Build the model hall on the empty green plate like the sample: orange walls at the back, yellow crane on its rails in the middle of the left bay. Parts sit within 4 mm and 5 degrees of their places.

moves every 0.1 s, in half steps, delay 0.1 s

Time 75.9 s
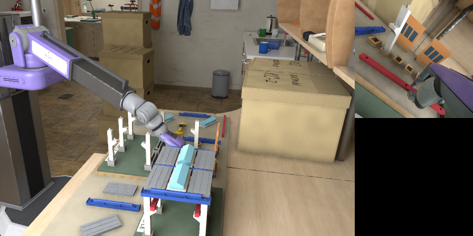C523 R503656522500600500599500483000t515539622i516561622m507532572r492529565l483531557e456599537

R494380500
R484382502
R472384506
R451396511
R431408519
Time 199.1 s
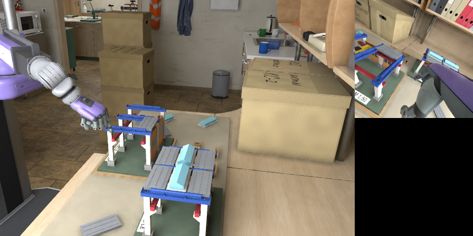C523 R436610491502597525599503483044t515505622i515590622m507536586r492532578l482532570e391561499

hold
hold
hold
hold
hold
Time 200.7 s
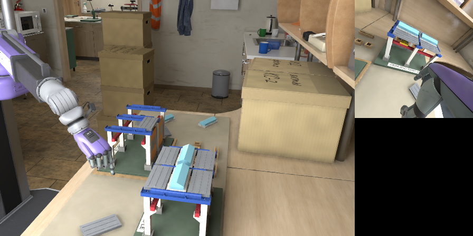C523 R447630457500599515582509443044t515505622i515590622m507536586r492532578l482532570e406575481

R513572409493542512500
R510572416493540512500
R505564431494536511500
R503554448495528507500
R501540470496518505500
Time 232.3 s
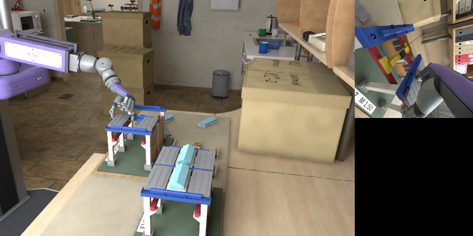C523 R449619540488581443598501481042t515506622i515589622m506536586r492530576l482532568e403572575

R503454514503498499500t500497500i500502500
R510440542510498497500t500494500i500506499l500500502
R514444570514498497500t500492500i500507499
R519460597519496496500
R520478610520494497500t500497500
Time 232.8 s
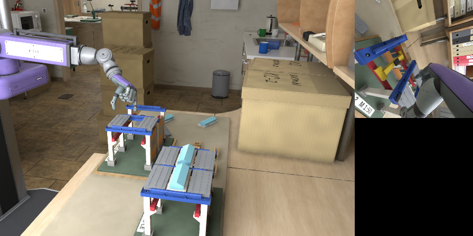C523 R451610547490584447598500482049t515501622i515594621m507536586r492531578l482532571e403564579

R518496620523494496500
R516508620525494497500
R513522618525494497500
R511530618525494497500
R506538618525496497500
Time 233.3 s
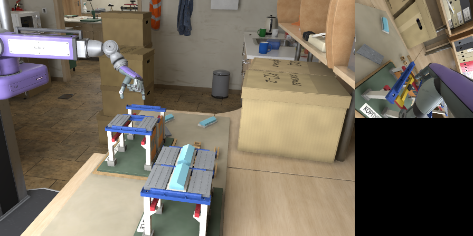C523 R456609576495592462599500487053t515498622i515596621m507536586r492531578l482532571e405560594

R503542617522496498500
R500548613522496498500
R497554610522494498500
R495558607522494498500
R492564604522496498500
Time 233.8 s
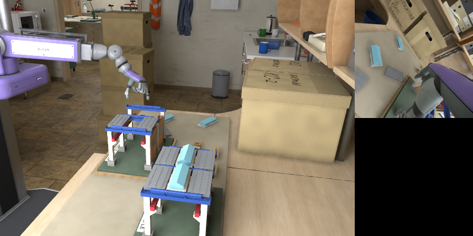C523 R457620604498598479600500491053t515498622i515596621m507536586r492531578l482532571e405568609

R489572601522496498500
R489580596520496499500
R488588587518496498500
R489592575515496499500
R491584552513498499500
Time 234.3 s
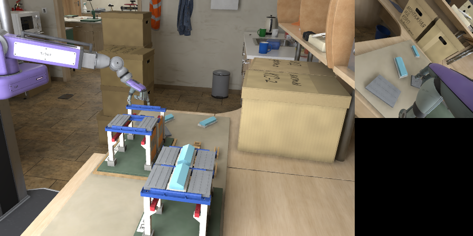C523 R455638629499600494600500494053t515498622i515596621m507536586r492531578l482532571e404582622

R492570531
R495550513504500500500
R496534505
hold
R499504497
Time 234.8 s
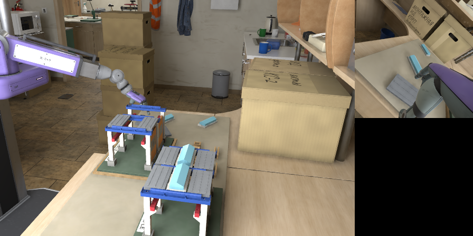C523 R454654637500600500600500495053t515498622i515596621m507536586r492531578l482532571e404595627

hold
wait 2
R501516498
R501534498
R501540498
R498530499t500501500i500498501
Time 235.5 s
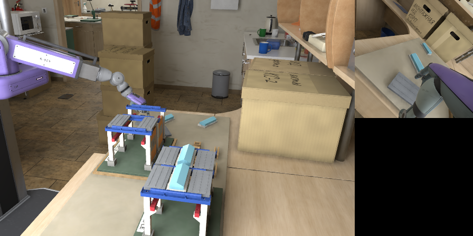C523 R454657637500600500600500495053t515498622i515596621m507536586r492531578l482532571e404598627

R490518498503500499500t500504500i500496501
R483506500501500496500t500506500i500495501
R477500500i500499500
R477498500500500496500t500504500
Rt500503500i500503500
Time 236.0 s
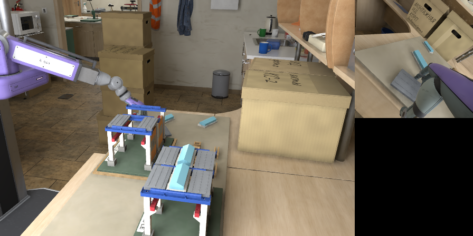C523 R452662637502600500600498495046t515503622i515593622m507536586r492531578l482532571e401602627

R494498500t500503500i500504499
Ri500504499
Rt500502500
Rt500502500
hold
hold
Rt500501500
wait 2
Ri500496501r500500499l501500499
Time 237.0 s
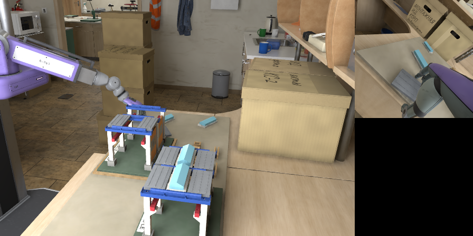C523 R450662637503600500600497495043t515508622i515596621m507536586r492531578l482532570e399602627

Rt500497500i500499501l501500500
Rt500501500i500496501
Rt500501500i500496501
hold
Ri500496501
Ri500501500
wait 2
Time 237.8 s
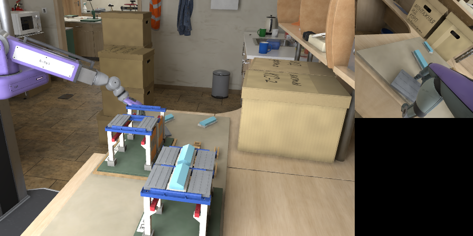C523 R450662637503600500600497495041t515509622i515592622m507536586r492531578l482532570e399602627

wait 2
Rt500497500i500499500
Rt500503500i500492502m500500499r500500498l500500499
Rt500497500i500499500m499500500r499500500l500501500
Rt500501500i500498501
Ri500503500m500500501
hold
Rt500501500
Rt500502500
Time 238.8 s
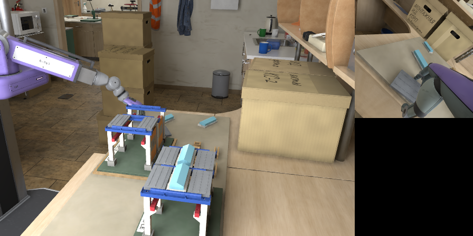C523 R450662637503600500600497495040t515509622i515592622m506536587r491531578l482533570e399602627

Ri500501500
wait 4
Rt500496500i500499500
Rt500503499i500492501m500500498r500500498l501500499
Rt500496500i500499500m500501500r500500499l501500501
Rt500501500i500499500
Rm500500501
hold
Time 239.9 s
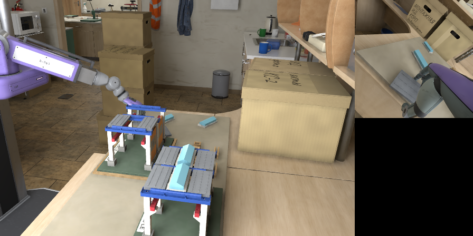C523 R450662637503600500600497495039t515510622i515590622m506537587r491531578l482532570e399602627

hold
Rt500501500
Rt500502500
hold
Rt500501500
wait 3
Rt500501500i500485501m500500499l501500500
Rt500496500i500490501m499500500
Rt500499500i500493501m499500500
Rt500498500i500497500l500500501
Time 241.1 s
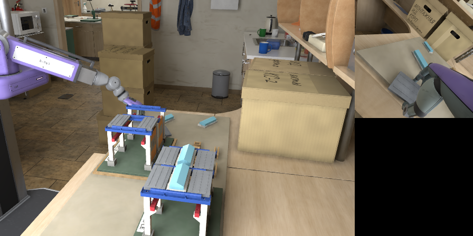C523 R450662637503600500600497495033t515511622i515581623m506536586r491531578l482532570e399602627

Rt500505500i500490500m501500499l500500499
Rt500511499i501484499m501498496r500499496l501499497
Rt501516498i502481498l502499496
Rm500498496r500499496l502500496
Rt501519497i501481498m500498496r500499496l502500496
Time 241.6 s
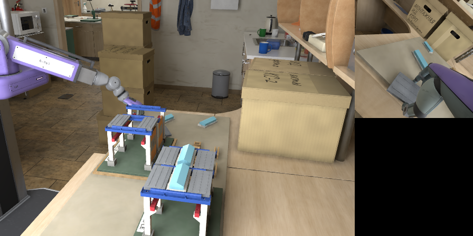C523 R450662637503600500600497495030t515511622i516577623m507534583r491531575l482531567e399602627

Rm500498496r500499496l502500496
Rm500499496r500499496l501499496
R499498497m500499496r500499496l501499496
R499496497m500499496r500499496l500499496
R499494497t501517497m500499496r500499496l500500497
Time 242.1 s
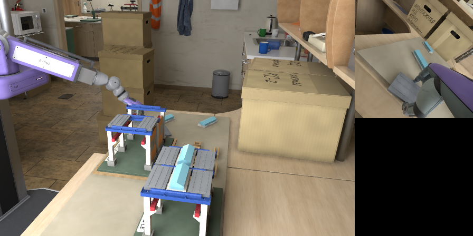C523 R450662637503600500600497495028t515512622i514578623m507532577r491529570l484530560e399602627

R501490498i503480497m500499496r500499496
R499480497m500500497r500500496l500501499
R500466494
R505442482m500501498r500500497
R511416466500502500500
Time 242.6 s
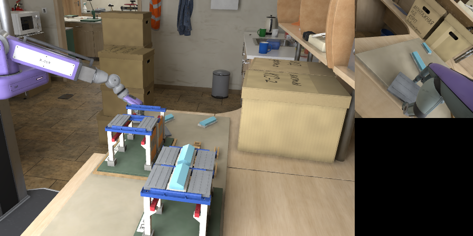C523 R450657636503600500600497495028t515512622i515577623m507532573r492528566l483531557e399599626

R515396448m500501498r500500497l501500500
R517394434500504500500
R518400424500504500500
R517406417500504500500
R517412410500504500500
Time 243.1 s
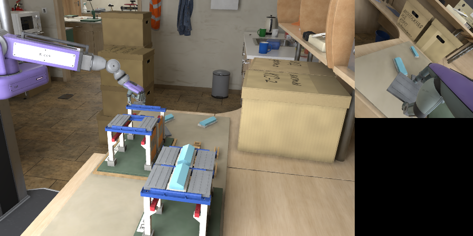C523 R454634623502600500600498493029t515512623i515577623m507533570r492528565l483531556e401581616

R515416405498506499500
R512422402498506499500
R508426396498506499500
R505432393500506500500
R502438389500506500500
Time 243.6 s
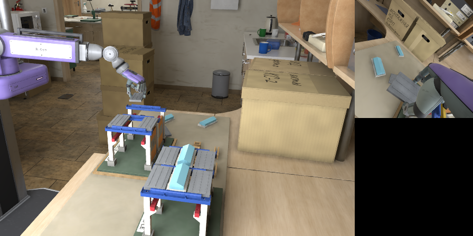C523 R457615599502600500599498489029t515512623i515577623m507533570r492528565l483531556e403565599

R497448385500506500500
R491456379498506499500
R487474382498506499500
R483494388500506500500
R483516404500506500500
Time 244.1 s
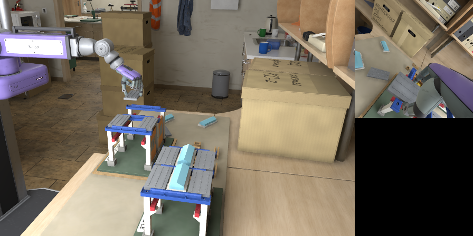C523 R456605572502600500599498484029t515512623i515577623m507533570r492528565l483531556e402556579

R485536432
R489542462
R494534483
R496520494
R498508499
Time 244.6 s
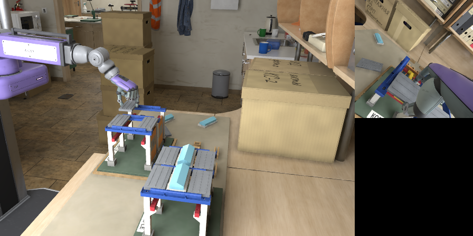C523 R453613560502600500598498482029t515512623i515577623m507533570r492528565l483531556e400562567

hold
hold
hold
R498500499499502502500
R497506501
R497510503
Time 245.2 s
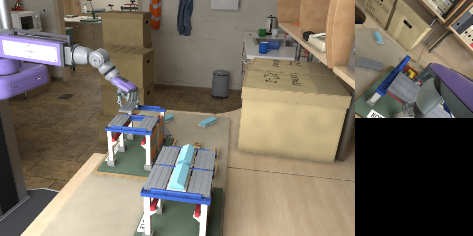C523 R453614560502600500598498481029t515512623i515577623m507533570r492528565l483531556e400563568

R497510501499500502500
R498510499
R498510499
R498512499
hold
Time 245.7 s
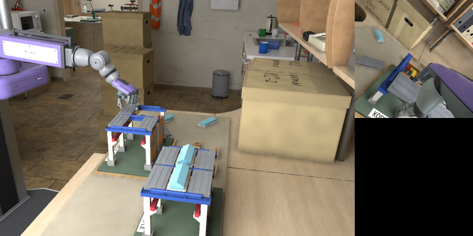C523 R453617560501600499598499481029t515512623i515577623m507533570r492528565l483531556e400565568

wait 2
R498500499t501512498i501487499
Rt500503500i500497500r500500499
Rt500499500i500501500r500501500l500501500
Rr499500500l499500500
Rt500499500i500501500r500500499l500499500
Rt500499500r500499500l500499500
Rt500496500i500503500l501500500
Rt500493499i500509499m500501506r500500503l500500502
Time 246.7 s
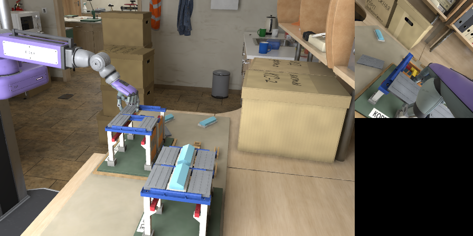C523 R453618561501600499598499481032t515509623i515580623m507533570r492528565l483530556e400566568

Rt500494499m500501511r500503507l500500508
Rt500498499m500502511r500502507l500500509
Rt500502500i500502500m500502510l500501509
Rm499502506r499501503
Rm499502504r499501503
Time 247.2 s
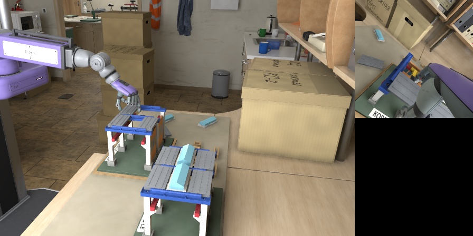C523 R453618561501600499598499481043t515505622i515589622m507535583r492530573l483531565e400566568

Rm500501502r500501503l500501502
R500492500r500501503l500501502
R502472501l500501502
R508452507500496500500t500499500i500501500m500500501l500501503
R522440521501490503500
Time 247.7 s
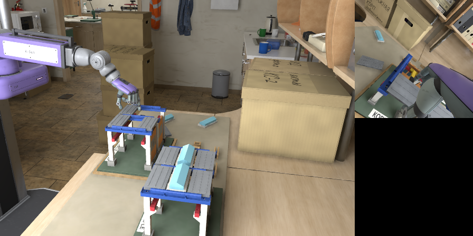C523 R454615561501600499598499481042t515506622i515589622m507536586r491532577l482532568e401565568

R540446536500484504500
R558464554502480505500
R568490569502476507500l500500501
R573518577502472507500
R569540578502472507500
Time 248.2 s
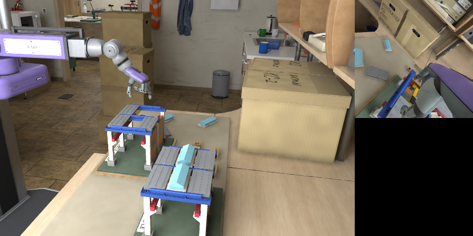C523 R465607572496600500600504496043t515505622i515590622m506536587r491532578l482532570e412556573

R563556577502474507500
R557568575500476506500
R552576571500478504500
R546584565500480504500
R537590559500482504500
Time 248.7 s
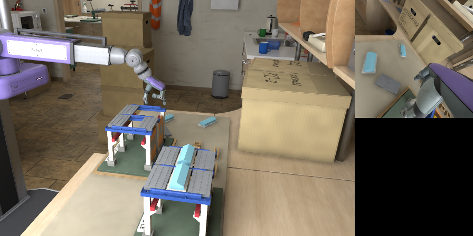C523 R480622591490600498598510517044t515505622i515590622m506536587r491532578l482532570e432566583

R533596553501484503500
R528598545499486502500
R521594536499490502500
R512580524499492502500
R506560513
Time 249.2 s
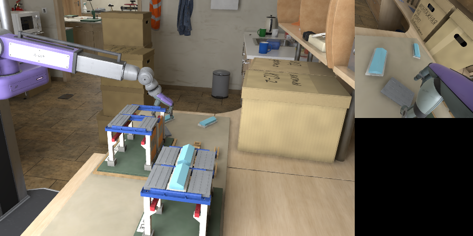C523 R487645602487599496595513528044t515505622i515590622m506536587r491532578l482532570e443585592

R501540503
R498522499
R496510499
hold
hold
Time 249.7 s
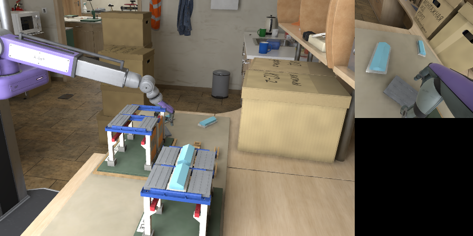C523 R488653603487599496595513529044t515505622i515590622m506536587r491532578l482532570e445593593

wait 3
R499496497
hold
hold
R498496499
hold
hold
R496516499
R496534499501500498500t500501500i500498500
R496540499i500499500
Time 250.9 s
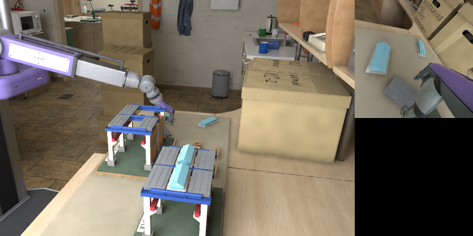C523 R488654603487599496595513529044t515505622i515590622m506536587r491532578l482532570e445594593

R498530499t500505500i500494501m500500499r500499499l501500500
R498516499t500503500i500498500m500501500r500499500l500500501
R498506499
hold
hold
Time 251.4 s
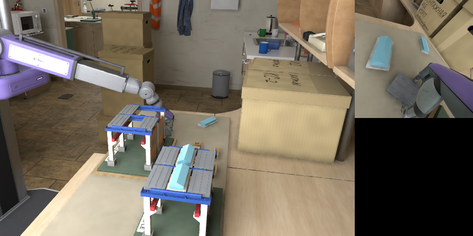C523 R488661603488599496595512529039t515508622i515586623m506537587r491531579l482532570e444600593

hold
Rt500498500i500498500m500499500
Rt500502500i500494500
Ri500496500
Rt500503500i500494500
Rt500503500i500493500
Ri500491500
Rt500503500
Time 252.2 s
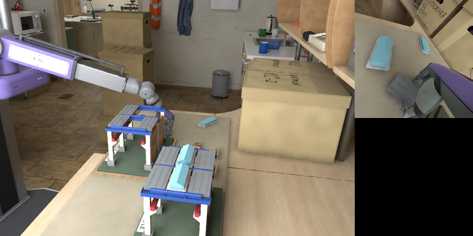C523 R488661603488599496595512529033t515510622i515581623m506536587r491531579l481532571e444600593

Rt500503500i500499500
Rt500504500
Rt500504500
Rt500505500
hold
Rt500504500
Rt500504500
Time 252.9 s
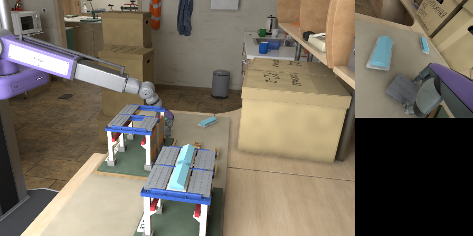C523 R488661603488599496595513529025t515516622i515576623m507536587r491531578l482532570e444600593

Rt500503499i500495500r500500499l501500500
Rt501510498i501488499m500499497r500499497l501500497
Rt501517496i501482498m500498496r500499496l502499496
Rt502519496i502483498m500498496r500499496
Ri502483498m500498496r500499496l502500496
Rm500498496r500499496l502500496
Rt501520496m500499496r500499496
Rm500499496r500499496l501499496
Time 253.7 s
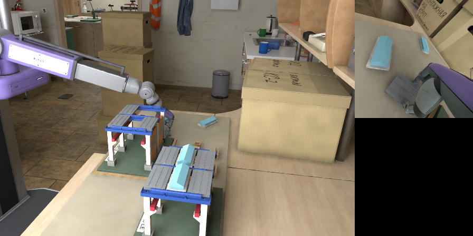C523 R488661603488599496595513529023t515516622i515575623m507533580r492530573l484531564e444600593

Rm500499496r500499496l500499496
Rm500499496r500499496
R489498500m500499496r500499496l500500498
R473498503m500500496r500499496l500501498
R452498507502504501500
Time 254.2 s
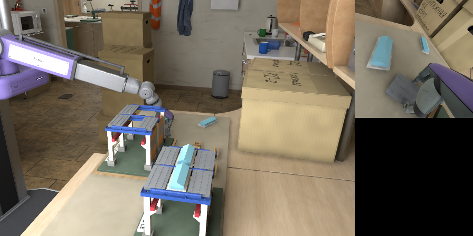C523 R487661603488599496595513529022t514516622i515575623m507532574r492528568l484530559e444600593

R434498509502508501500
R423498516500510500500t504519495m500500497r500501498
R424498525500512500500
R427498534500514500500
R433498541500516500500t504519496m500501499r500501497
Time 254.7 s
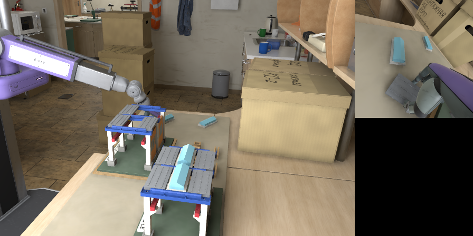C523 R472661607488599497597512522022t514516622i516575623m507532570r492528566l483531557e429599597

R435498546500516500500
R437498547500514500500
R436498544500512500500
R436498540500508500500
R442498529502506501500
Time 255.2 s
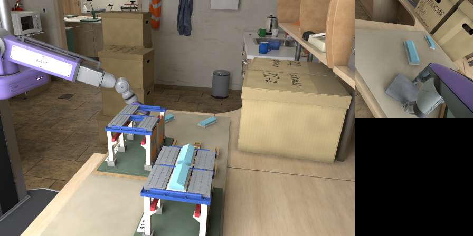C523 R456660618488599498599512511023t515516622i516575623m507533570r492529564l483531557e414598608

R454498519
R470498510
hold
hold
hold
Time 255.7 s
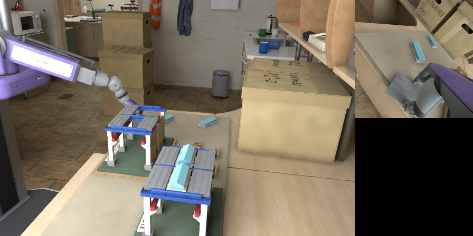C523 R448660622488599499599512509023t515516622i516575623m507533570r492529564l483531557e404598611

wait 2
Rt501510498i500491499r500500499
Rt499500500i500499500r500500501l501500500
Rt500499500i500501500r499500500l500500499
Rr500500499l499500500
Rt500499500i500501500r500500499l500500501
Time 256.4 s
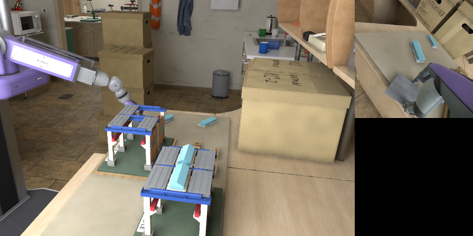C523 R448660622488599499599512509024t515515622i515576623m507533570r492529565l483531557e405598611

Rt500498500i500502500l500500501
Rt500495500i500505500m500500501r500500501
Rt500493500i500509500m500501508r499501506l500500506
Rt500491500i500511499m500502509l500499507
Rt500495500m500502509l500500506
Rm499503508r500500505l500500506
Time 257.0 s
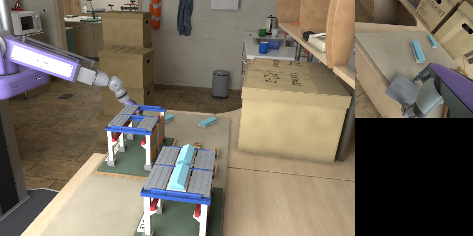C523 R449660622488599499599512509036t515508622i515585623m507533576r492529569l482531561e405598611

Rm499502507r500500505
R496500499500500496500m500501506l500500505
R490502498501500487500r500501503l500501503
R488504498501498481500t500502500i500499500r500502502l500502504
R488506498502496477500t500507500i500494501m500500499r500501500l500502502
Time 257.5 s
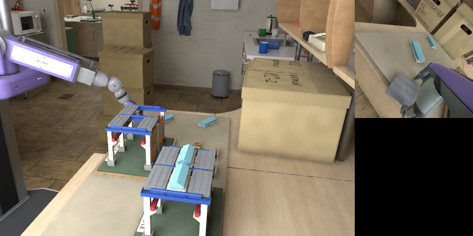C523 R448661622491600499599509509042t515506622i515589622m506536586r492530576l482531568e403598611

R492506499503498482500t499500500i500499500m500501500r500501501l500501502
Rt500500499i500497501
Rt500505500i500492501m500500499r500499498l501500499
Rt500500499i500501500m500500501r499500500l500500501
Rt500502500i500496500m500499500r500500499l501500500
